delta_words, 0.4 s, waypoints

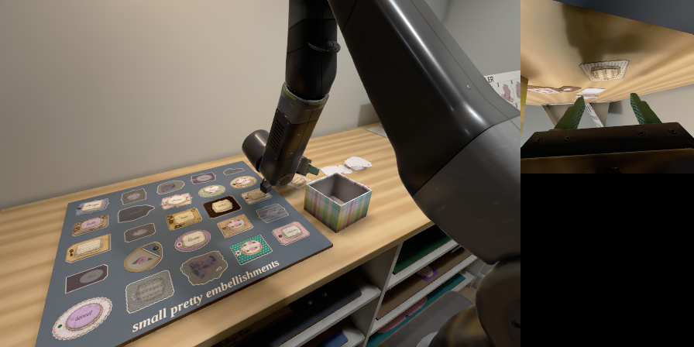R 127 359 673, 56 54 63, -74 1 67, 76. Base. Camera 403, -1 49 87, 100 1 0

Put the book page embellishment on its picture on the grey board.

R left 5 down 2 near 5 tipnear 21 tipleft 19 close 7 B500500500
